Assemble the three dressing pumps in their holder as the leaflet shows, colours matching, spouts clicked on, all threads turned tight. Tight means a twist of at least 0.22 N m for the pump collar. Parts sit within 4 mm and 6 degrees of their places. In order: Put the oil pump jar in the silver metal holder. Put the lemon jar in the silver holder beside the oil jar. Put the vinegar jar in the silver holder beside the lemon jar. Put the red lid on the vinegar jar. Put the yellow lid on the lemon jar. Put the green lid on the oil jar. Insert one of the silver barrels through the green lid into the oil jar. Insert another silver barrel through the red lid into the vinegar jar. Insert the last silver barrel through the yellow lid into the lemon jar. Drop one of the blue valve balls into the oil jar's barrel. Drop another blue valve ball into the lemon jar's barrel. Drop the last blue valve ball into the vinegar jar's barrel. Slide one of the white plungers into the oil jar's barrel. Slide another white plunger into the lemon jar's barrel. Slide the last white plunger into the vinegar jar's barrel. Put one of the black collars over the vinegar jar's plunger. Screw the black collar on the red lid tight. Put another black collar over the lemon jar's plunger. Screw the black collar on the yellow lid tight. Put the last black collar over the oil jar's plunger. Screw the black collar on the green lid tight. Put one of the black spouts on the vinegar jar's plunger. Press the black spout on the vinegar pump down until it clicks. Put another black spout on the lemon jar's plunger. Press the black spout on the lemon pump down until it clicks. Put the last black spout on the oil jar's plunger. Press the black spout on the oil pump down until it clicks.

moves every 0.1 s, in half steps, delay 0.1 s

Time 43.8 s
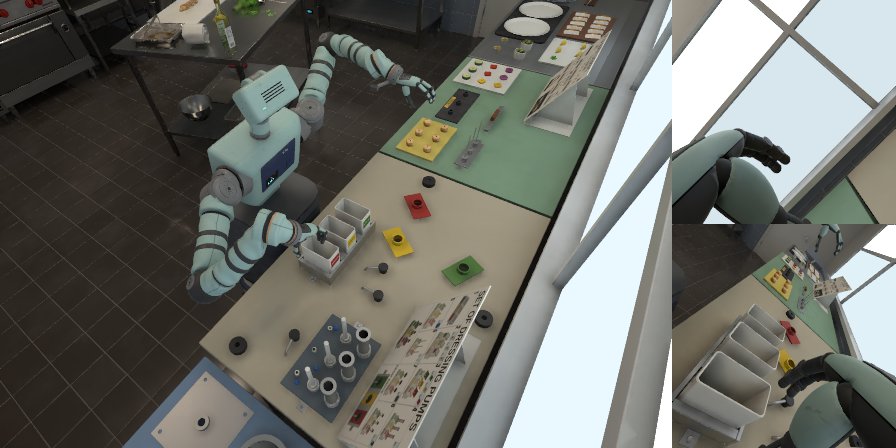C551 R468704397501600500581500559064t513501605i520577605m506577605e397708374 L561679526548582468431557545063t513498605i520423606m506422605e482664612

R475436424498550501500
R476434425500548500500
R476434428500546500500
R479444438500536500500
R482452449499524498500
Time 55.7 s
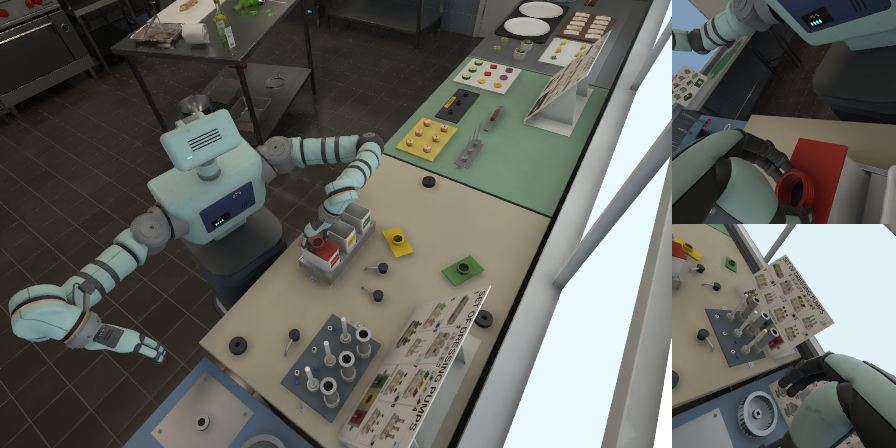C551 R390679318500600500598500478064t513501605i520577605m505577605e322687344 L472720414505600504590494543032t513483604i520439605m505438605e515691487

L505502504
L502500501499500502500
L499498502
hold
Lt500486498m500507499
Lt500493499i500503499m500503499
Lt500500499i500501500m500501500
Lt500501500i500499500m500499500
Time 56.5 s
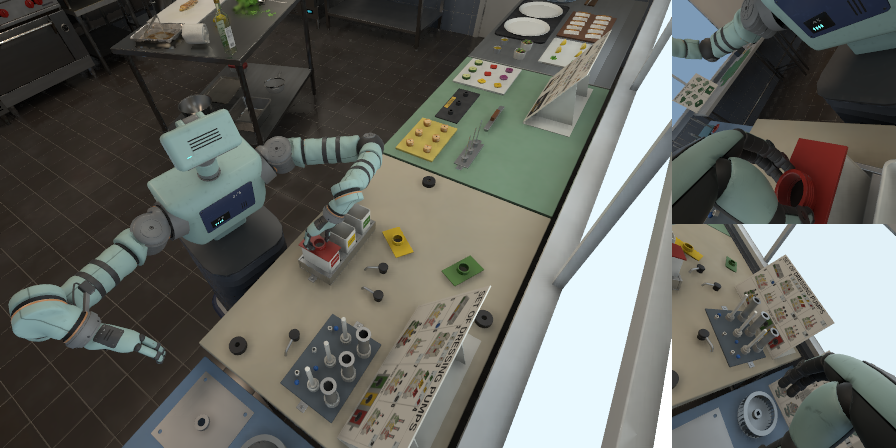C551 R390679318500600500598500478064t513501605i520577605m505577605e322687344 L473721414500600501590499543034t513485604i520438605m505438605e515693490

Lt500501500i500498500m500498500
L500494503t500501500i500497500m500498500
Lt500502500i500497500m500497500
Lt500504500i500496500m500496500
L499496502
hold
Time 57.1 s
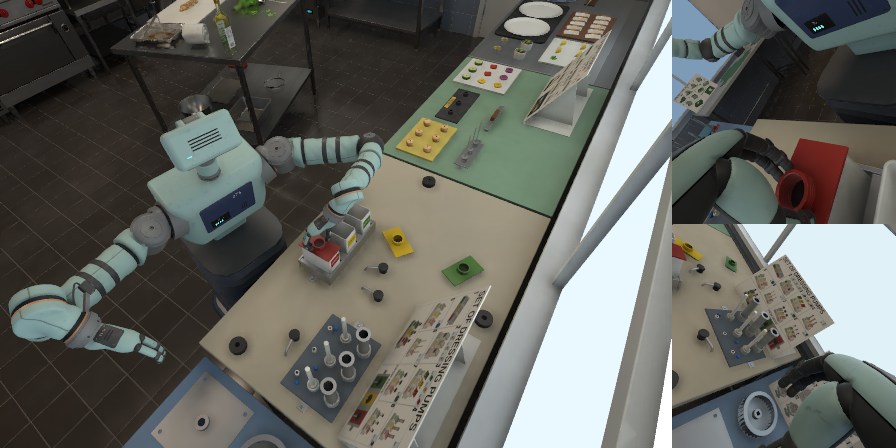C551 R390679318500600500598500478064t513501605i520577605m505577605e322687344 L473721415500600501590499543041t513487604i520434605m505434605e515693490

Li500499500
hold
L500484503t500505500i500495500m500495500
L500460503t500506500i500494500m500494500
L528460494500498500500
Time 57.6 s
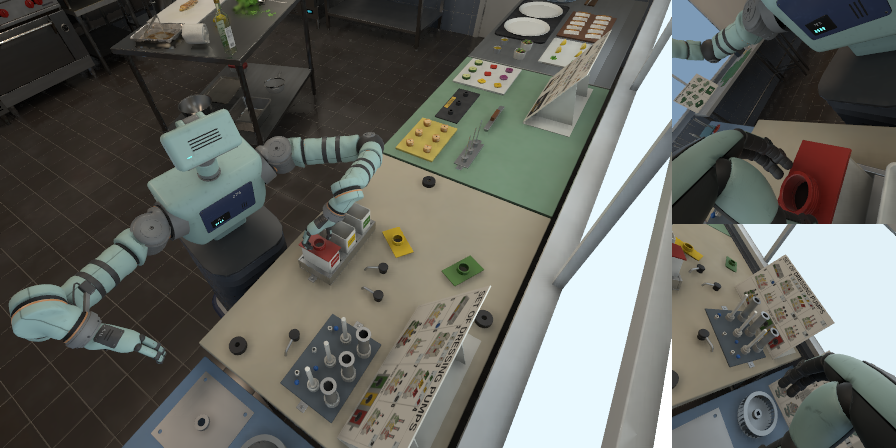C551 R390679318500600500598500478064t513501605i520577605m505577605e322687344 L473717414500600501590499543052t513493604i520429605m505428605e515691489

L574486477500494500500t500502500
L609512472499494502500
L624528476497494500500
L629530492498490499500
L629522518500490497500
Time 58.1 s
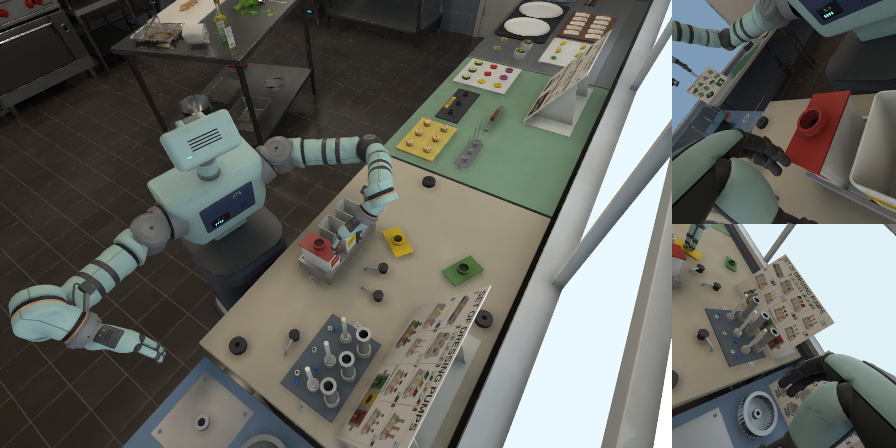C551 R390679318500600500598500478064t513501605i520577605m505577605e322687344 L502719409498600501587501549056t513495604i520427605m505426605e515694487

L621512548500490497500
L608504576498492496500
L594510590500494497500
L580522592500496497500e498526544
L560538576e498546532
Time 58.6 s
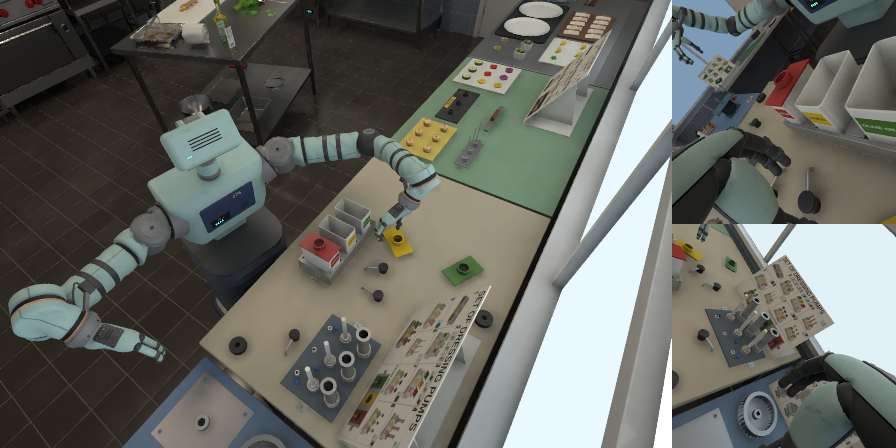C551 R390679318500600500598500478064t513501605i520577605m505577605e322687344 L530724428499600499584501554056t513495604i520427605m505426605e515696499

L537554553501498498500e498542522
L519556531
L506544515
L499524507
L498508503
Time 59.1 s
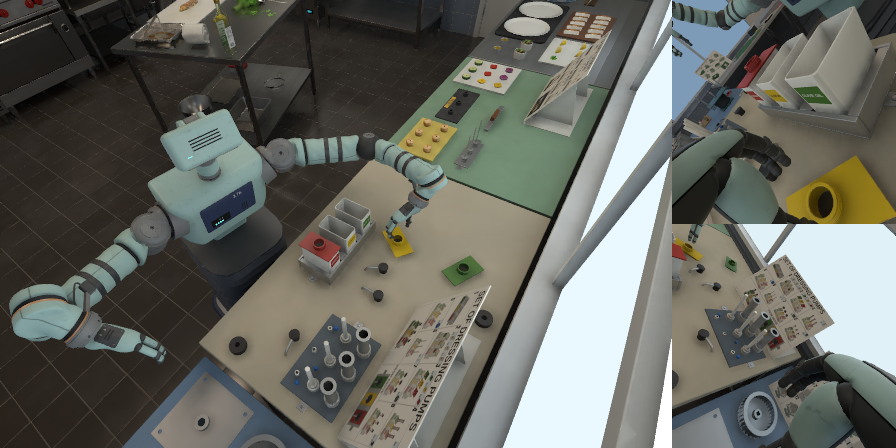C551 R390679318500600500598500478064t513501605i520577605m505577605e322687344 L536736435500600499583501555056t513495604i520427605m505426605e514703503

hold
hold
L499508502t500496500i500503500m500503500
L499522502t500495500i500505500m500505500
L499532502t500495500i500505500
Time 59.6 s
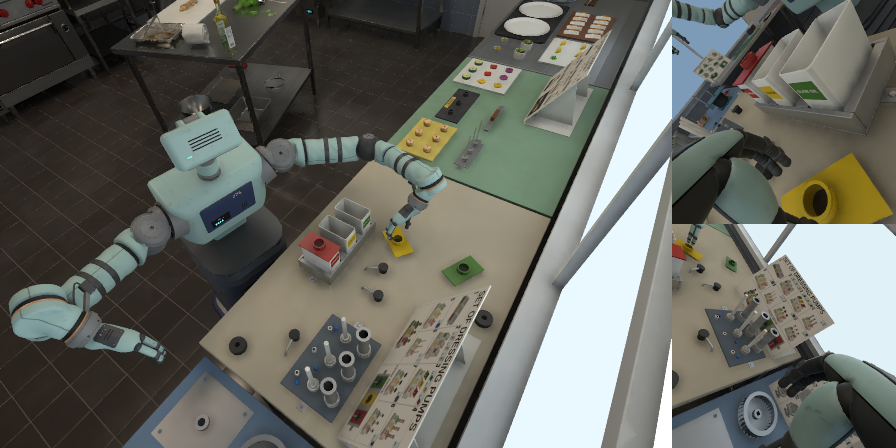C551 R390679318500600500598500478064t513501605i520577605m505577605e322687344 L536739435500600500583500555051t513492604i520429605m505429605e514705503

L498536503502500501500t500494500
L498532503t500499500
L499522502t500494500i500503500m500503500
L497510500t500501500i500500501m500501500
Li500499500
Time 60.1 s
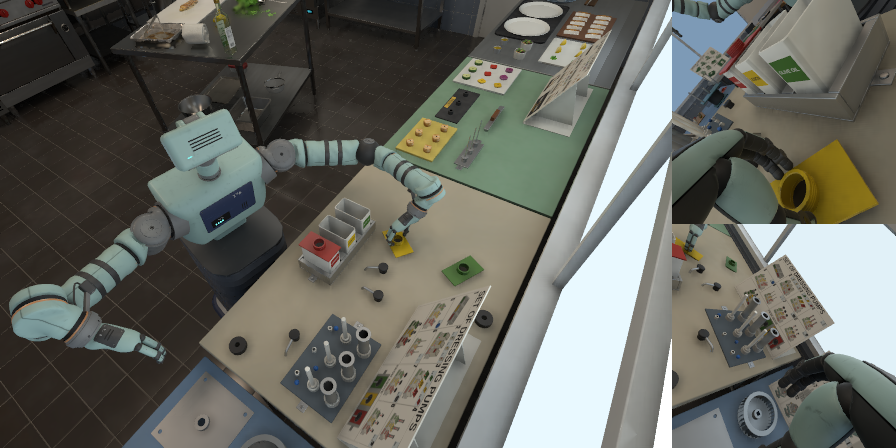C551 R390679318500600500598500478064t513501605i520577605m505577605e322687344 L536747436499600501583500555041t513487604i520433605m505433605e514709503

Li500499500
hold
Lt500497500i500503500m500503500
L499498502t500495500i500505500m500505500
Lt500495500i500505500
L499500502t500496500i500505500m500505500
Lt500496500i500506500m500505500
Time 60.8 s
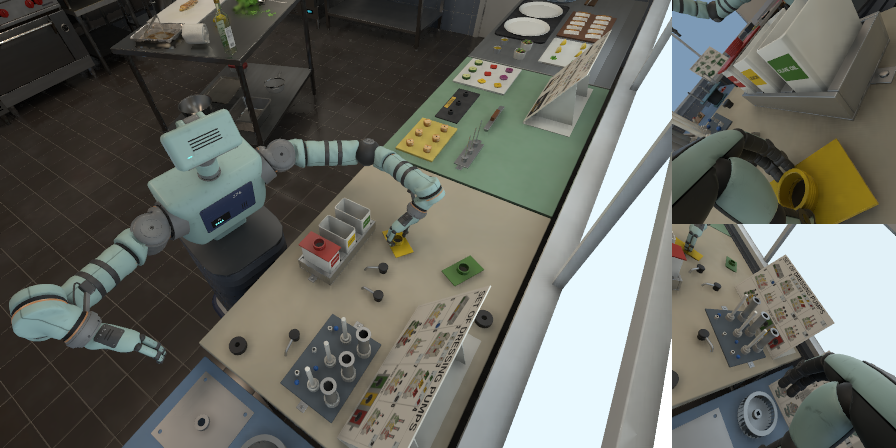C551 R390679318500600500598500478064t513501605i520577605m505577605e322687344 L536748435499600501583500555036t513485604i520437606m505437605e514709503

Lt499500500i500501500m501500500
Lt500492499i499503499m500502499
Lt501484496i499507498m500505498
Lt502479495i499510498m500509498
L498494503m500508498
L498476503t502480495i499511498m500510497
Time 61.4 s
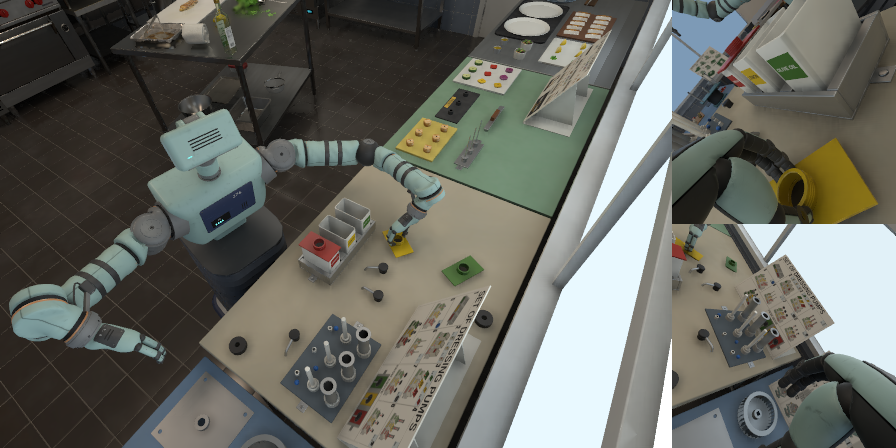C551 R390679318500600500598500478064t513501605i520577605m505577605e322687344 L536748436499600501583500555032t513483604i520438605m505439605e514709503

L497452500501498498500
L491426495501494498500
L483408486501490498500
L470404476501486498500
L458406466501484498500
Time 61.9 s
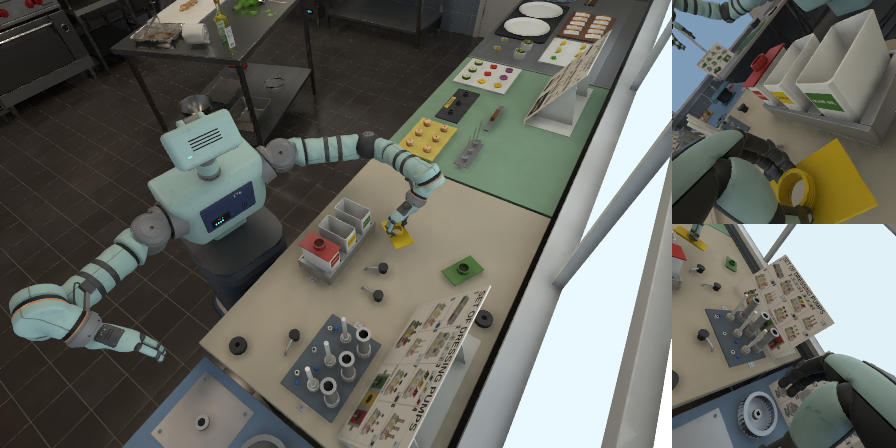C551 R390679318500600500598500478064t513501605i520577605m505577605e322687344 L532728432501600502579498561031t513483604i521439605m505439605e514700503

L446414459504480498500
L434424455504472498500
L420438459504466498500
L410454469507460498500
L401472496507458498500
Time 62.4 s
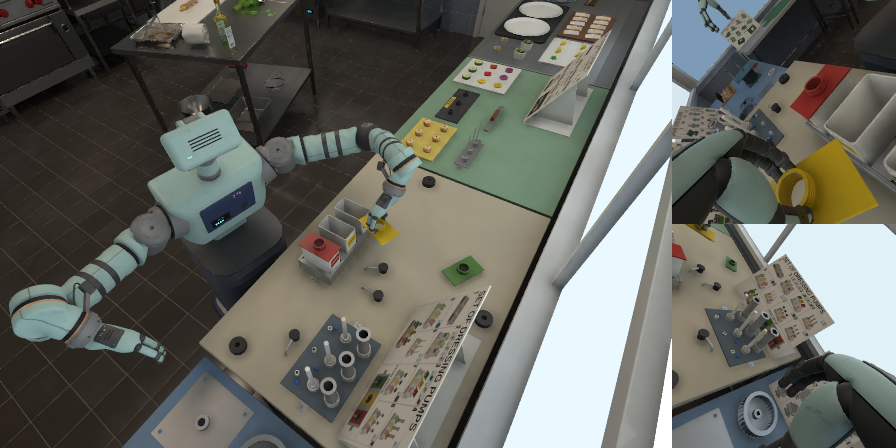C551 R390679318500600500598500478064t513501605i520577605m505577605e322687344 L513709421503600508558492581031t513483604i521439605m505439605e514690501

L399486521506460499500
L406498540504468501500
L419508548504478501500
L437520544502488501500
L455530534500496503500
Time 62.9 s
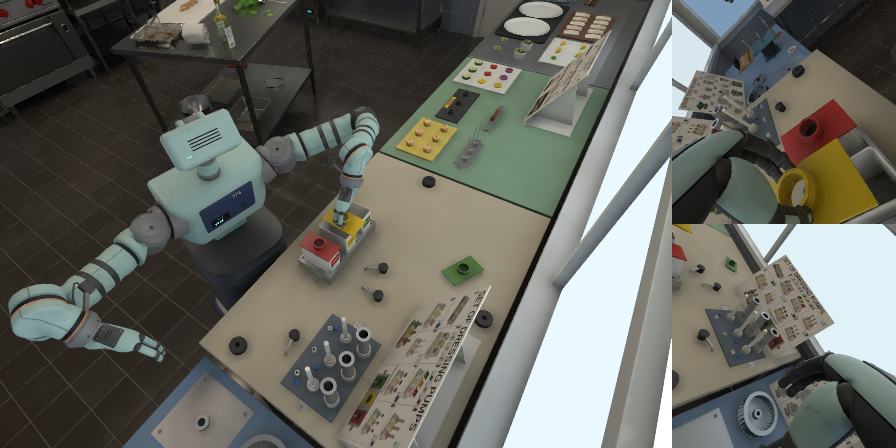C551 R390679318500600500598500478064t513501605i520577605m505577605e322687344 L490709429502599513535487593031t513483604i521439605m505439605e511684512

L475530521
L490526510
L496514505
hold
hold
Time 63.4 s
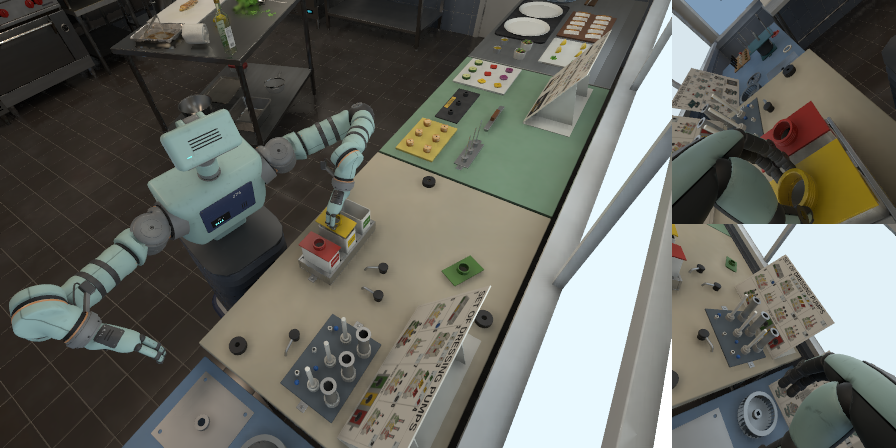C551 R390679318500600500598500478064t513501605i520577605m505577605e322687344 L486716433501599513535488593031t513483604i521439605m505439605e509683518

L498504503503498500500
L499510502506498499500
L500508503
L502506501
L498504499
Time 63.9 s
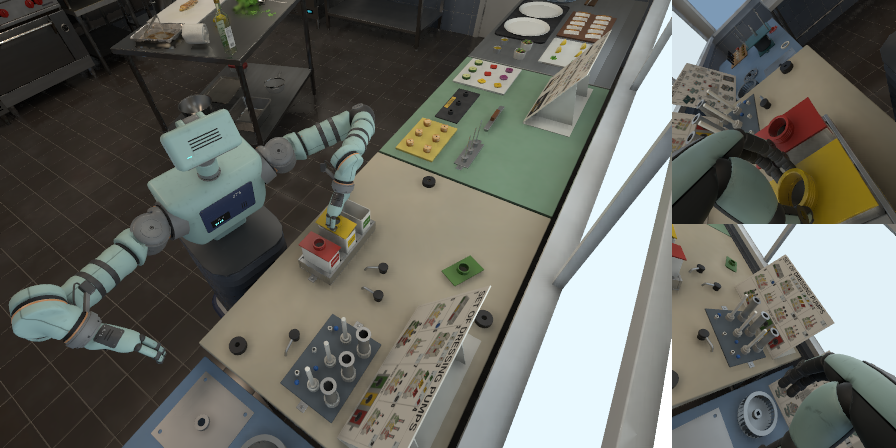C551 R390679318500600500598500478064t513501605i520577605m505577605e322687344 L486718433501599515534485593031t513483604i521439605m505439605e509684518

L500500497t503480495
L501498496
L500500497
L500502500494500501500
L499504504489500501500
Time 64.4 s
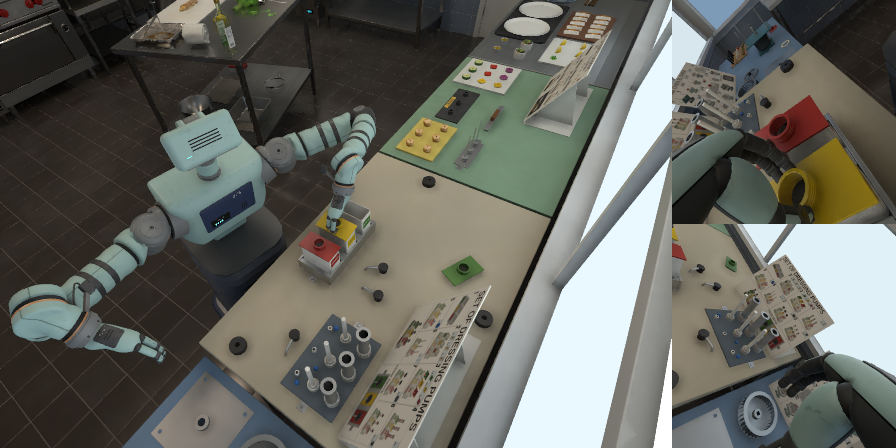C551 R390679318500600500598500478064t513501605i520577605m505577605e322687344 L486719431501599515534486593031t514483604i521439605m505439605e510685516

L498504509486500502500
L500504510486498502500
L501504508489500501500
L499502507492500501500
L499500504494500501500
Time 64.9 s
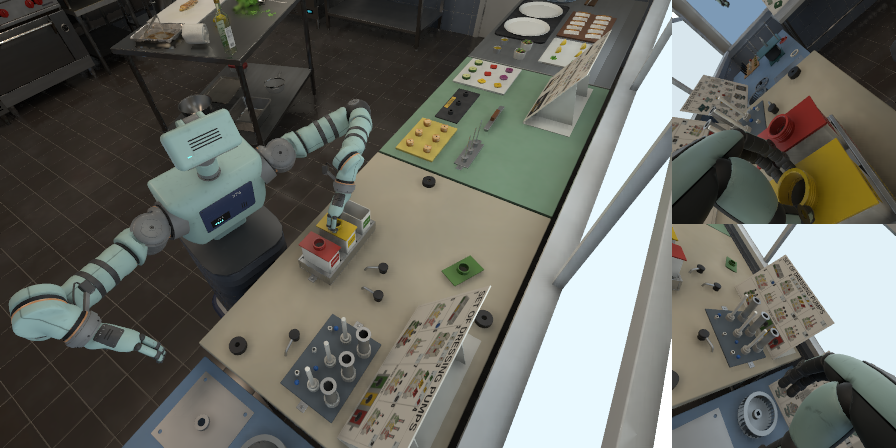C551 R390679318500600500598500478064t513501605i520577605m505577605e322687344 L486721433499600503534497594031t514483604i521439605m505439605e506683524

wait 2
L498500503t501484496i498508498m500506498
L498502503t500495499i499503499m500502499
L499500502t500501500i500499500m500499500
L500496503t500501500i501499500m500499500
Lt500501500i500498500m500498500
L499496502t500502500i500498500m500498500
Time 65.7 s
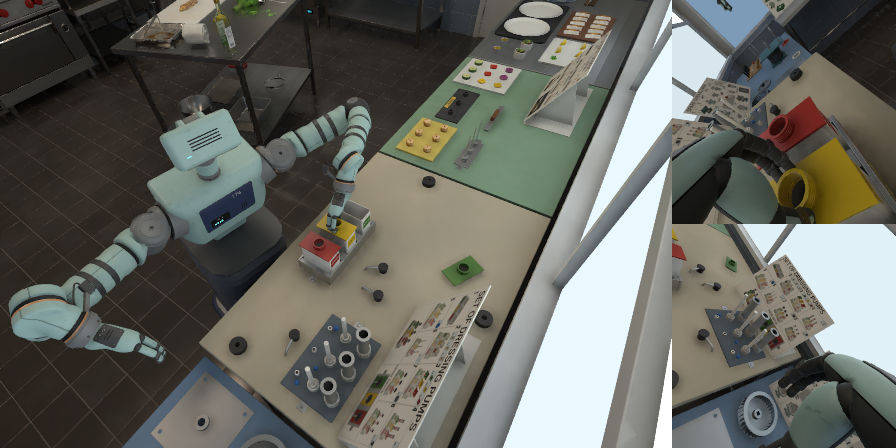C551 R390679318500600500598500478064t513501605i520577605m505577605e322687344 L486721433499600502534499594035t514485604i521437605m505438605e505683526

Lt500505500i500494500m500495500
Li500495500
Lt500503500i499497500
Lt499501500m500499501
L499492504t499502500i499498500m500497501
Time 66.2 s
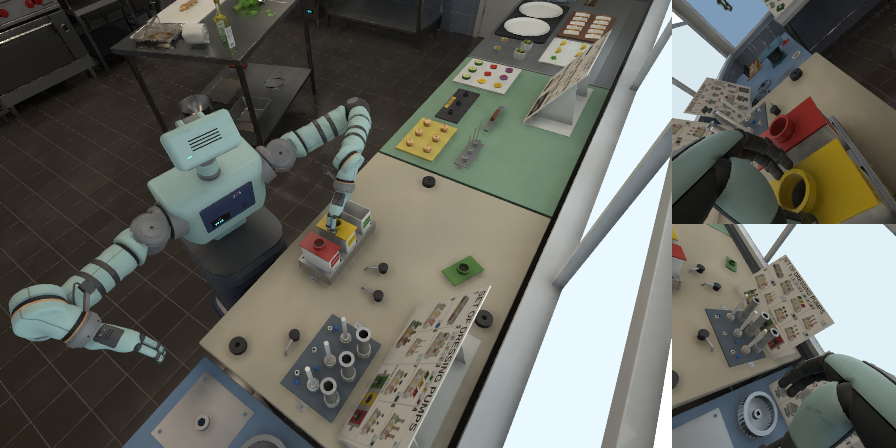C551 R390679318500600500598500478064t513501605i520577605m505577605e322687344 L486721433499600502534499594045t513490604i520432605m505432605e505683525

L499474504t499505500i500495500m500494500
L506458499500496500500t500505500
L540464488500480500500
L579482478500464500500
L604506473498460499500
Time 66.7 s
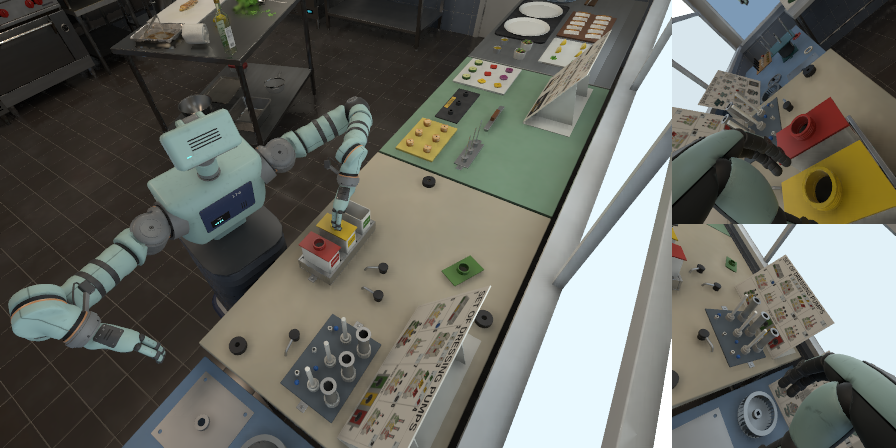C551 R390679318500600500598500478064t513501605i520577605m505577605e322687344 L492714431499600502524499597055t513495605i520427605m505427605e506682525

L613528470498458499500
L616538470498456499500
L616538470500454497500
L615536468500450497500
L616532467498446496500
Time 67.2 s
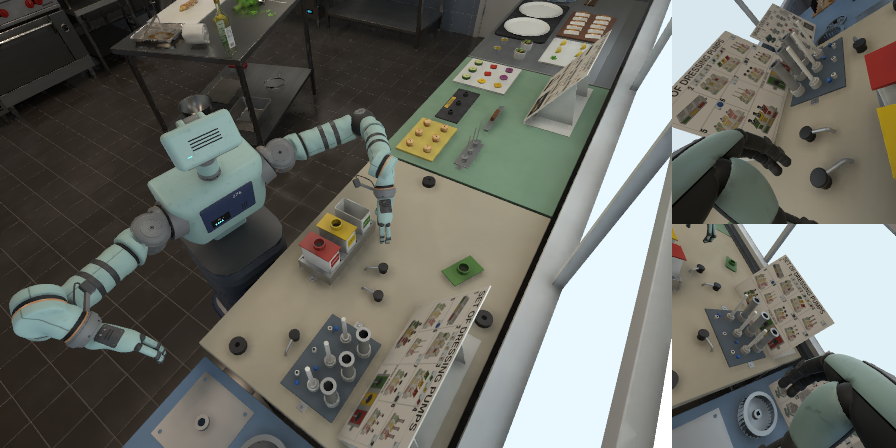C551 R390679318500600500598500478064t513501605i520577605m505577605e322687344 L524722422497600501483498599056t513495604i520427605m505426605e510689518

L619528467499444494500
L620526468499440494500
L620524468499440494500
L617522468499444494500
L608520471499452494500
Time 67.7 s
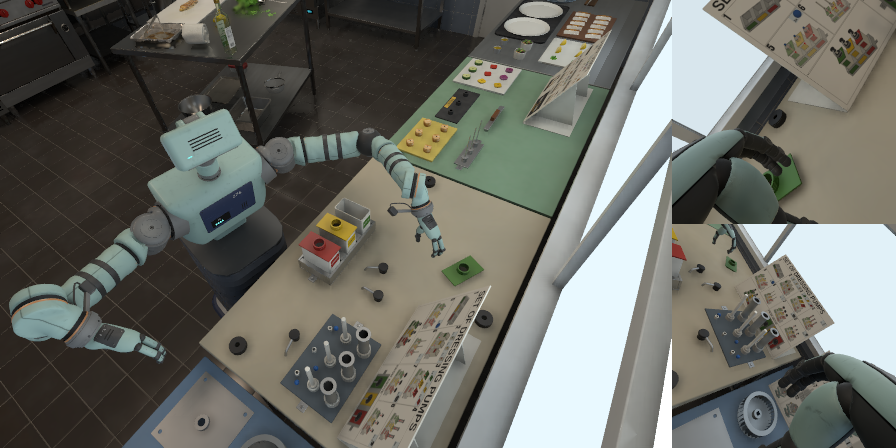C551 R390679318500600500598500478064t513501605i520577605m505577605e322687344 L557730412498600500435498576056t513495604i520427605m505426605e515696501

L596518472499462494500
L581516478499472494500
L565516483501480496500
L547512489500488497500
L531506494498494496500
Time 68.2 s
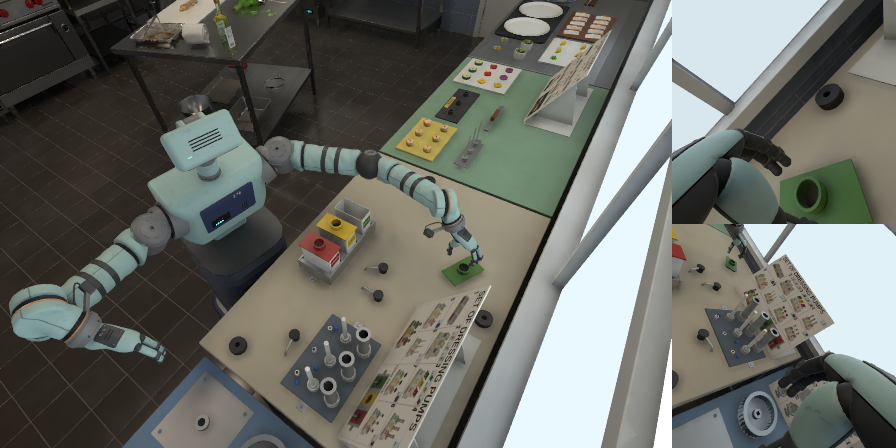C551 R390679318500600500598500478064t513501605i520577605m505577605e322687344 L581736405498600500416498554056t513495604i520427605m505426605e513699473

L515502497
hold
L499498504501498498500
hold
hold
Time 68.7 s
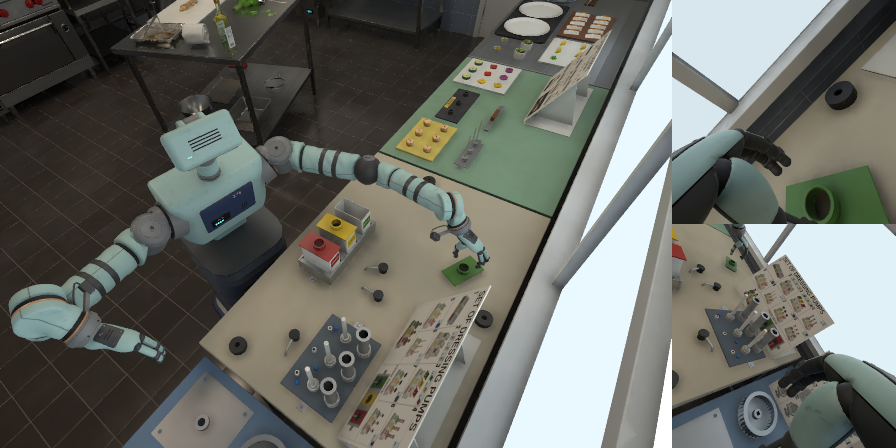C551 R390679318500600500598500478064t513501605i520577605m505577605e322687344 L584737405500600500415500552056t513495604i520427605m505426605e512699470

hold
hold
L496498505
hold
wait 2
L495508503t500494500i500505500m500505500
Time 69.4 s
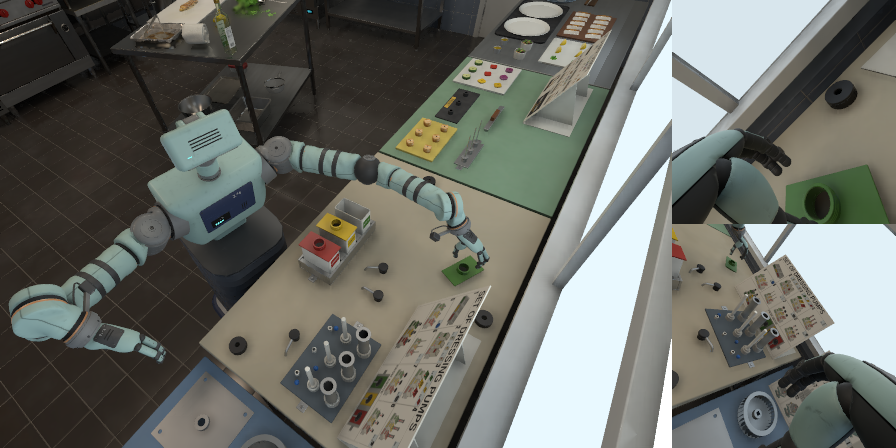C551 R390679318500600500598500478064t513501605i520577605m505577605e322687344 L584737405500600500415500552056t513495604i520427605m505426605e512699470

L495522503
L496532505t500499500i500501500m500500501
L498536503498502499500t500494500i500503500m500502500
L498532503t500499500i500501500
L496522505500500500500t500493499i500504500m500504499
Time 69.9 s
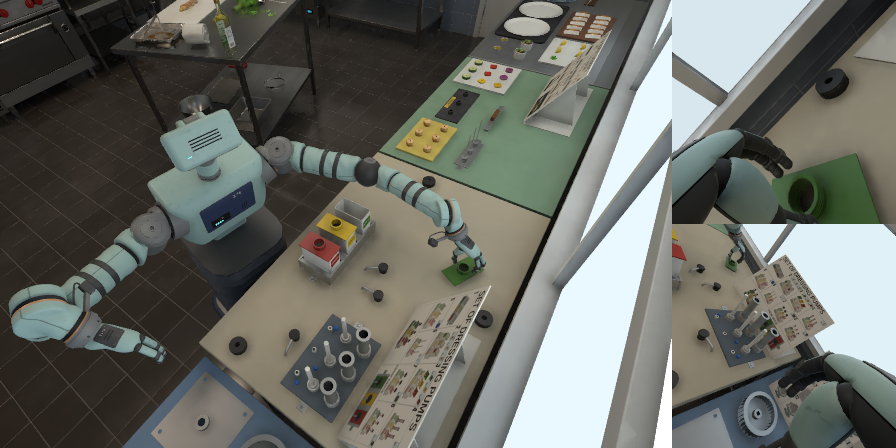C551 R390679318500600500598500478064t513501605i520577605m505577605e322687344 L583746405500600500415500553044t513488605i520432605m505431605e512704471

L496510502t500501500i500500501m500501500
L496500502i500499500
Li500499500
hold
Lt500497500i500503500m500503500
L498498503t500495500i500505500m500505500
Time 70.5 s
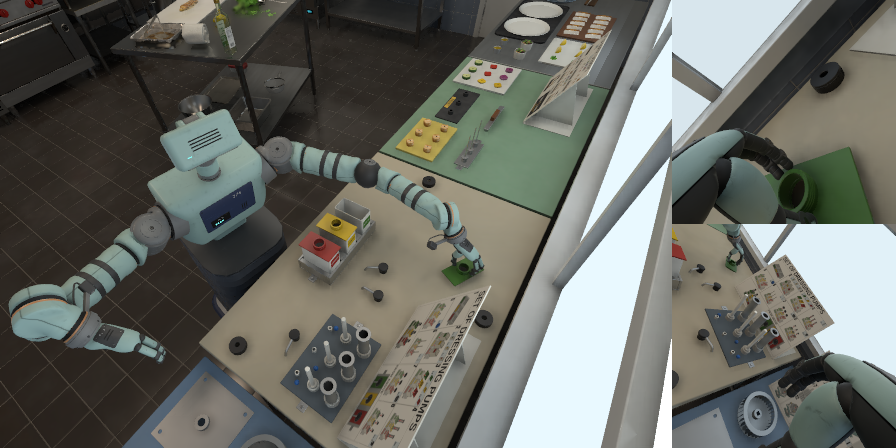C551 R390679318500600500598500478064t513501605i520577605m505577605e322687344 L583747405500600500415500553043t513489605i520433606m505433605e512705471

Lt500495500i500505500
L498500503t500495500i500506500m500505500
Lt500496500i500506500m500505500
Lt500499500i500501500m501500500
Lt500491498i499504499m500502499
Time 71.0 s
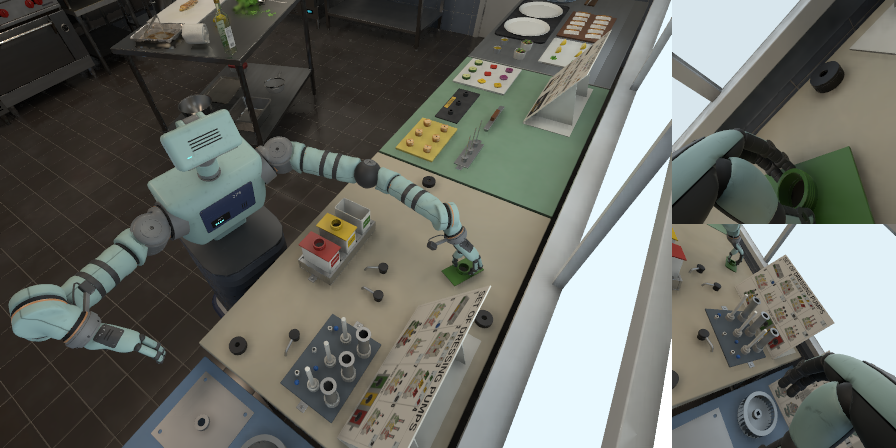C551 R390679318500600500598500478064t513501605i520577605m505577605e322687344 L583748405500600500415500553034t513485605i520438606m506438605e512705471

Lt501483496i499507498m500506498
Lt502479494i499510497m499509497
L496494502t502481495i499510498
L496474502500502500500t502480495i499512498m500510497
L493446505500504500500e501472498
L480420512500510500500e508462519
L467402522502518501500e509460540
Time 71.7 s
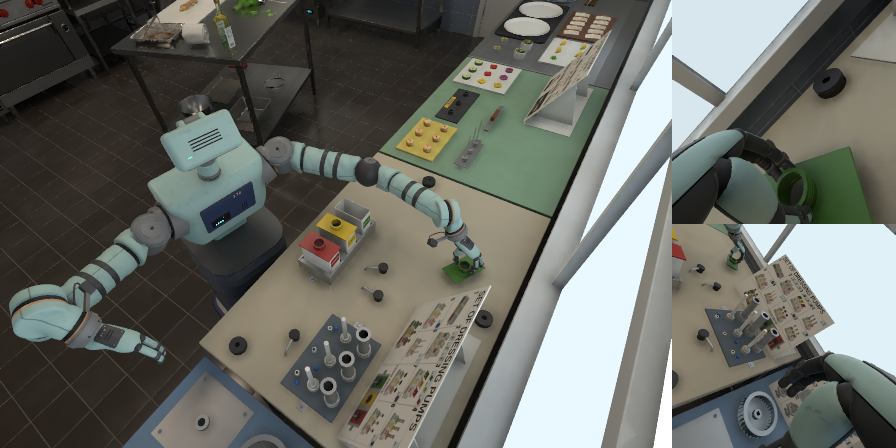C551 R390679318500600500598500478064t513501605i520577605m505577605e322687344 L582740405500600500416500555032t513483604i521439606m506438605e513700475

L449402531502524504500
L432412540502528504500
L420424546502532504500
L410436551503536505500
L405448555506538505500
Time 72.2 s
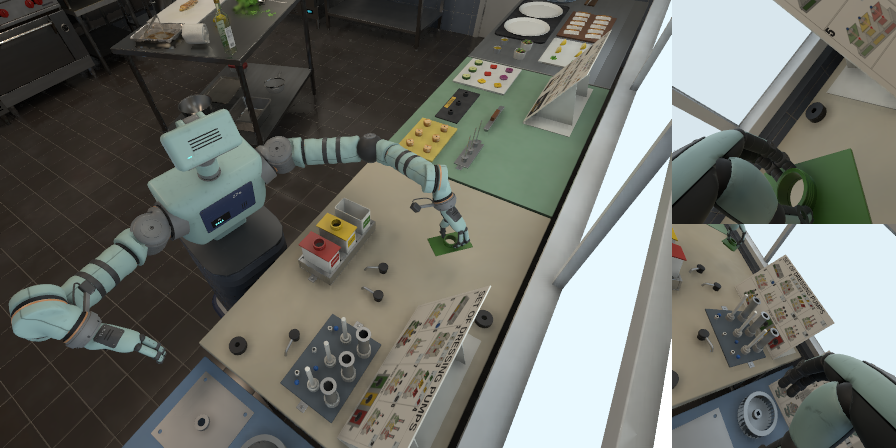C551 R390679318500600500598500478064t513501605i520577605m505577605e322687344 L565717415499600502433498574032t513483604i521439606m506438605e515691496

L402458555506540505500
L400468556505544507500
L397474556505546507500
L396482557506548505500
L394490559506546505500
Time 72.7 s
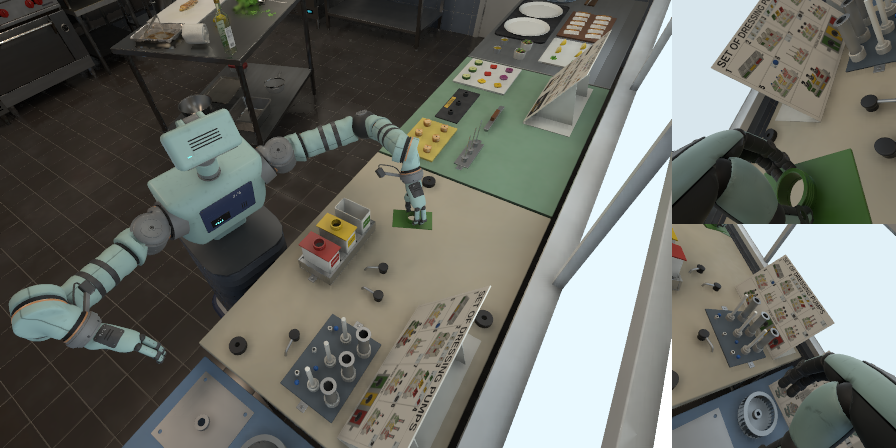C551 R390679318500600500598500478064t513501605i520577605m505577605e322687344 L541709429499600507463493593032t513483604i521439606m506438605e511686514

L396494560506542505500
L397496559506540505500
L398502557506534505500
L405508552505526504500
L422516543503516502500
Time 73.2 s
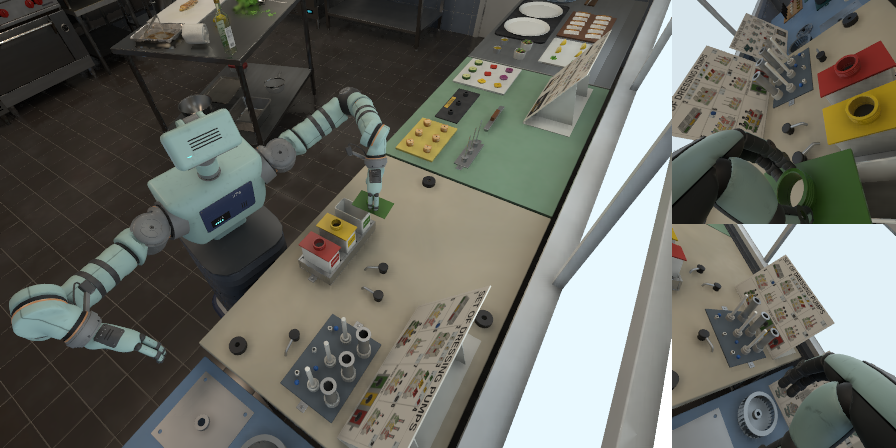C551 R390679318500600500598500478064t513501605i520577605m505577605e322687344 L510709446502599513503487599032t513483604i521439606m506438605e495671535

L440524534
L463528521500502503500
L483526512e494500508
L495516506t503483496i498510498m499508498e504508501
Lt503486497i498508498m499507498e504504498
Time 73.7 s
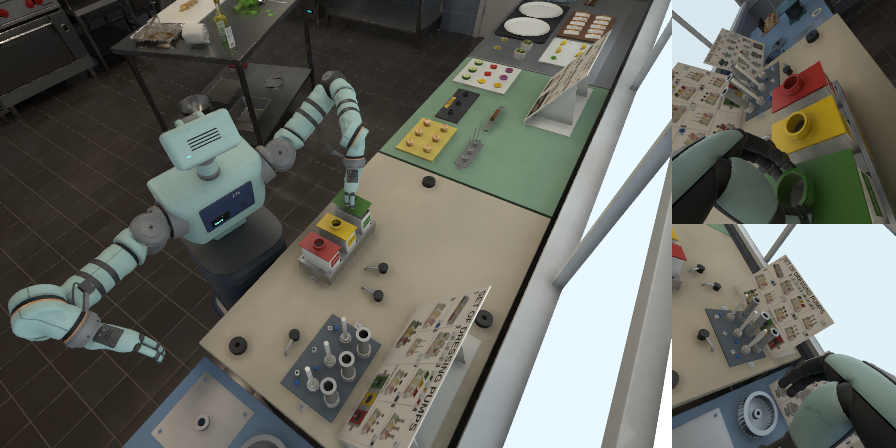C551 R390679318500600500598500478064t513501605i520577605m505577605e322687344 L498715452502599513509486599032t513483604i521439606m506438605e487666540

hold
hold
L500500500t501486497
L503506500502502501500
L502508501
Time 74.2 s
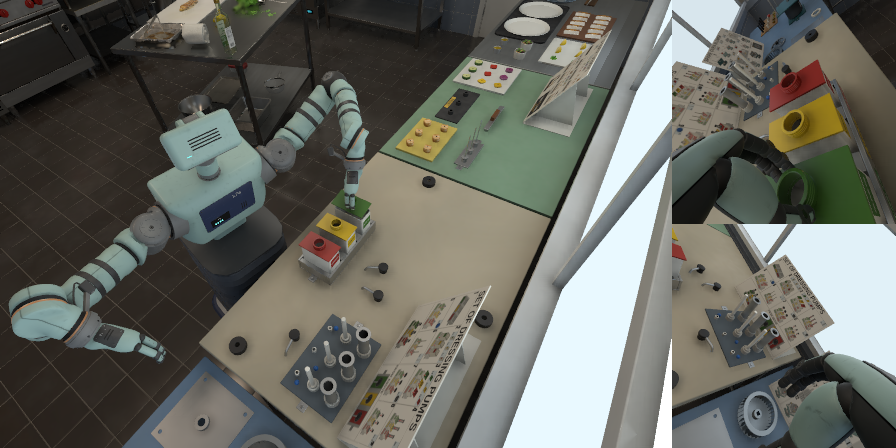C551 R390679318500600500598500478064t513501605i520577605m505577605e322687344 L498716452502599513509486599032t515483604i520438605m505439605e488666540

L499508502
L498504499
L500500497t499485497m500506499
L501498496
L500498497497500500500
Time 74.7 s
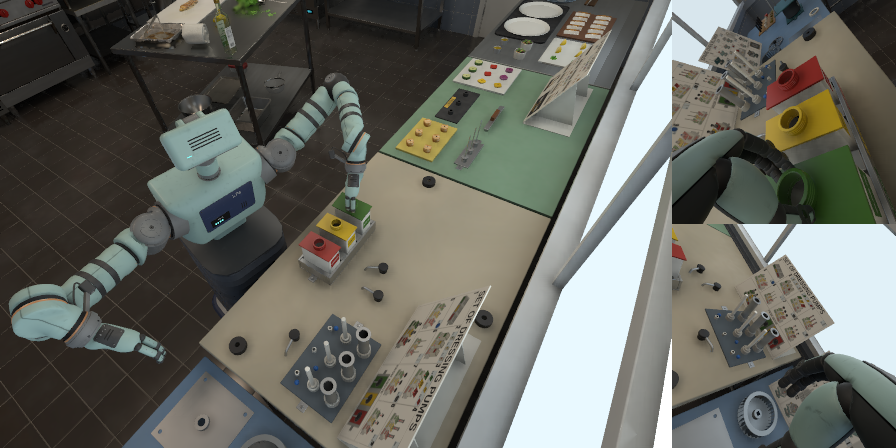C551 R390679318500600500598500478064t513501605i520577605m505577605e322687344 L499718451501599514510486599032t513483604i520439605m505438605e490667539

L500502500494500501500
L499504504492500501500
L498504509488500503500
L498504509486500502500
L498504509487500500500
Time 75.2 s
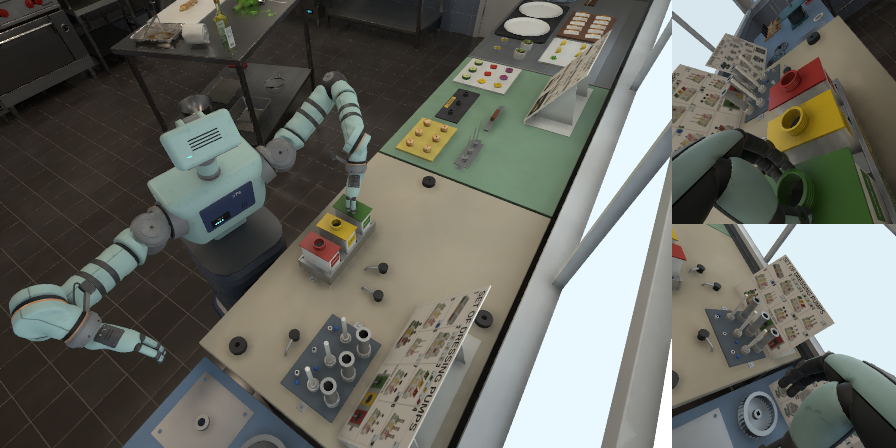C551 R390679318500600500598500478064t513501605i520577605m505577605e322687344 L499720451500600506510494599032t513483604i520439605m505438605e485665542

L499502507489500501500
L499500504
hold
hold
hold
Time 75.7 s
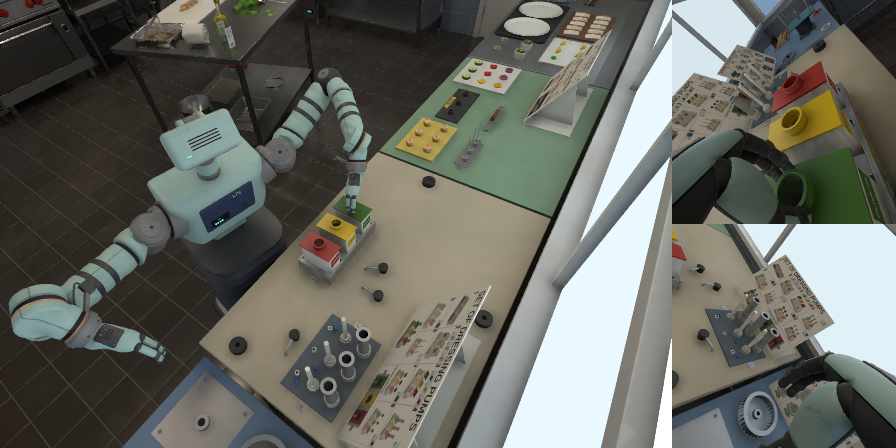C551 R390679318500600500598500478064t513501605i520577605m505577605e322687344 L499721452499600500510500600032t513483604i520439605m505438605e483664543

hold
L500498503
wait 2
Lt501489498i499506499m500505499
L499498502t500496500i500502500m500502500
Lt500501500i500499500m500499500
L499494502t500501500i500499500
Lt500501500i500498500m500498500
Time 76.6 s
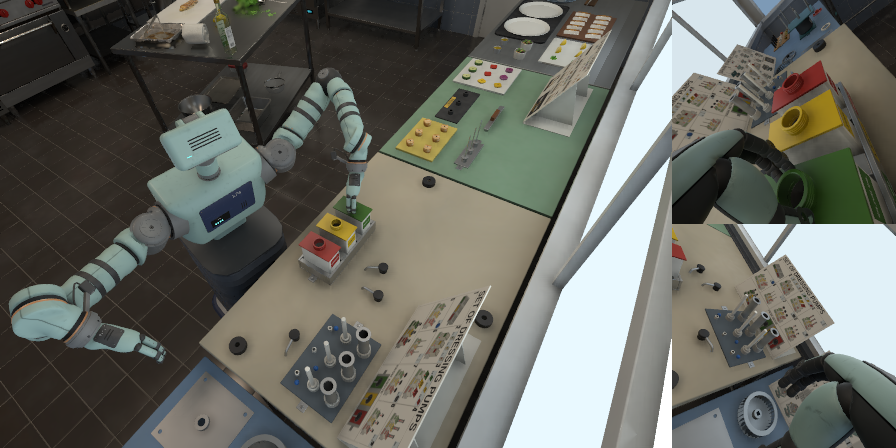C551 R390679318500600500598500478064t513501605i520577605m505577605e322687344 L499721452499600500510500600035t512485605i520438605m505437605e483664543

Lt500502500i500498500m500497500
Lt500505500i500495500m500495500
L500496503t500504500
hold
hold
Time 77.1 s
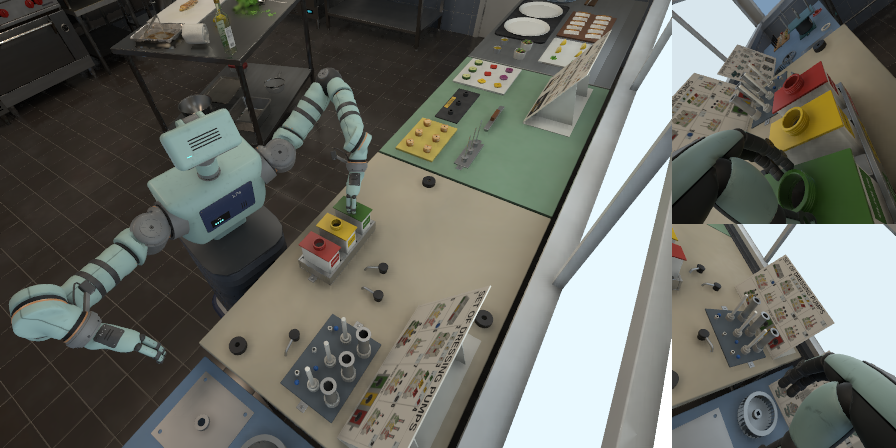C551 R390679318500600500598500478064t513501605i520577605m505577605e322687344 L499720452499600500510500600044t512489605i520433605m505432605e483664543

L498472503t500502500i500498500m500498500
L498450493t500505500i500494500m501494500
L499450456500496500500
L502462414500494500500m500497500
L507484388500492500500
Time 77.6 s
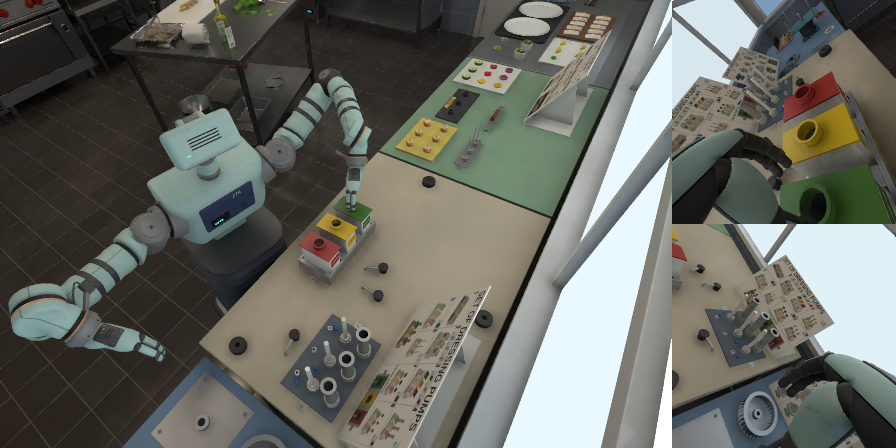C551 R389679318500600500598500478064t513501605i520577605m505577605e322687344 L499711445499600501508499600054t512494605i520427606m506427605e494670536

L507502375498490499500e616606367
L504506370497490498500
L499504369497492498500
L498504371497492498500
L499502369498490496500
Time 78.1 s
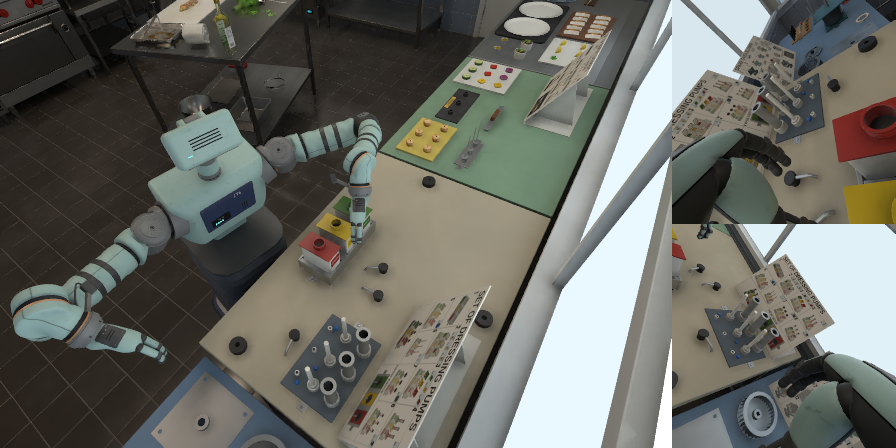C551 R390679318500600500598500478064t513501605i520577605m505577605e322687344 L501712413498600501500499600055t512495605i520426605m505427605e513688506

L502498369498488496500
L502496369497488498500
L502496372497490498500
L503494374497490498500
L502492382497490498500
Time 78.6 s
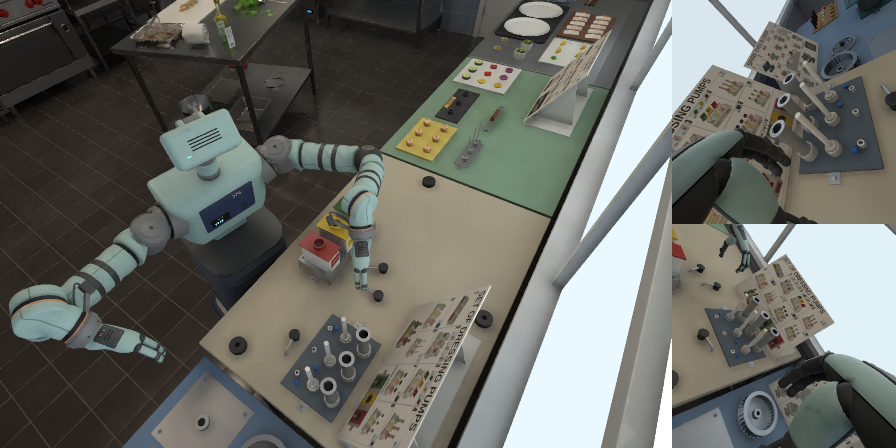C551 R390679318500600500598500478064t513501605i520577605m505577605e322687344 L502712372498600501490499599056t512495605i520426605m505427605e509691461

L502494392497492495500
L504494408497494495500
L503494428
L501496450
L503496467497498498500
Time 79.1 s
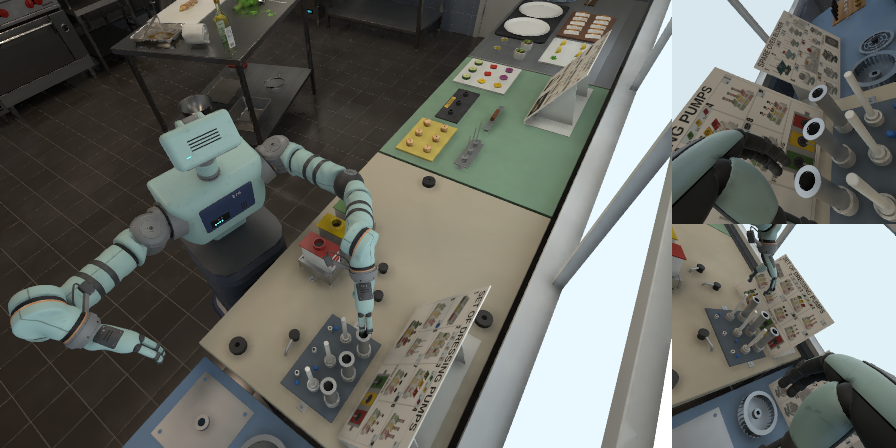C551 R390679318500600500598500478064t513501605i520577605m505577605e322687344 L502711346499600501484498599056t512495605i520426605m505427605e492688438

L502494484
L501496498
hold
hold
hold
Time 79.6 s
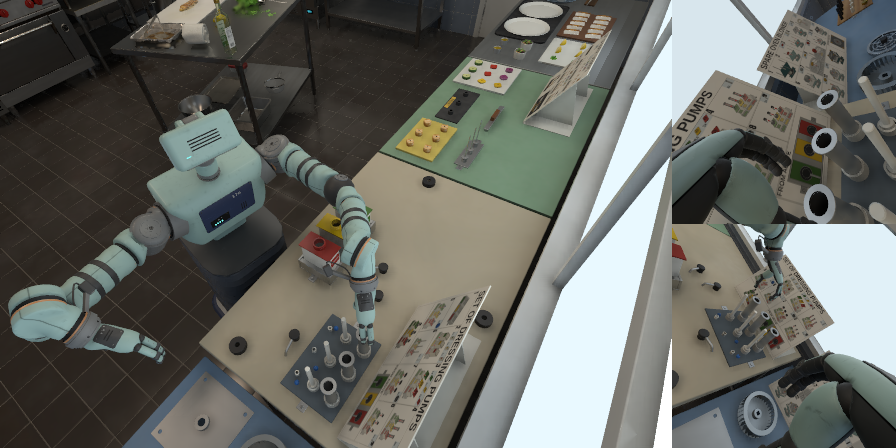C551 R390679318500600500598500478064t513501605i520577605m505577605e322687344 L503711343499600500483499599056t512495605i520426605m505427605e490687436

hold
L501496506
hold
L499496507
hold
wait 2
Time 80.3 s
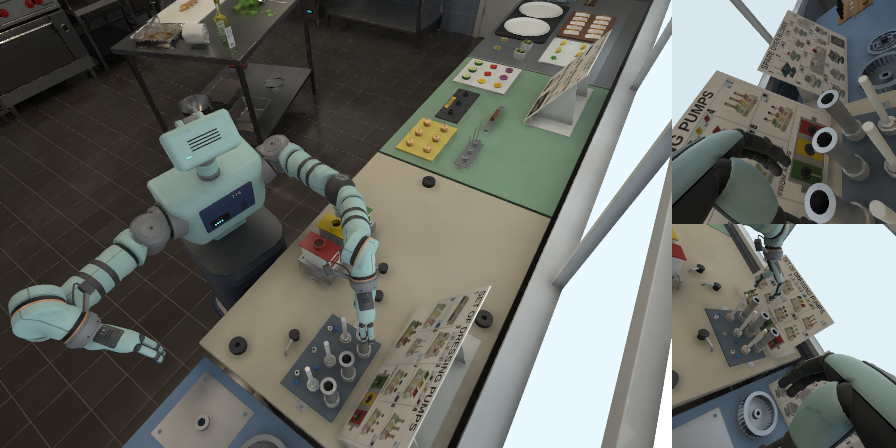C551 R390679318500600500598500478064t513501605i520577605m505577605e322687344 L503711343500600500483500599056t512495605i520426605m505427605e490687436

L499508504t500496500i500504500m500505500
L499522504
L498534506t500496500i500504500
L498538506t500497500i500501500
L499532504t500499500i500501500
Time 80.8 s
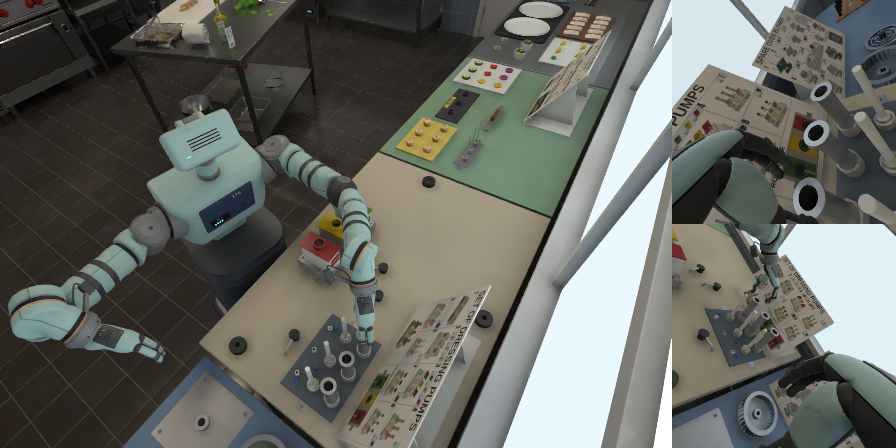C551 R390679318500600500598500478064t513501605i520577605m505577605e322687344 L503718343500600500483500599047t512490605i520430605m505431606e492691437

L499524504t500497500i500502500m500502500
Lt500500499i500501500m501500500
L499500504t500501500
Lt500501500m500499500
hold
Lt500497500i500503500m500503500
L499498504t500495500i500505500m500505500
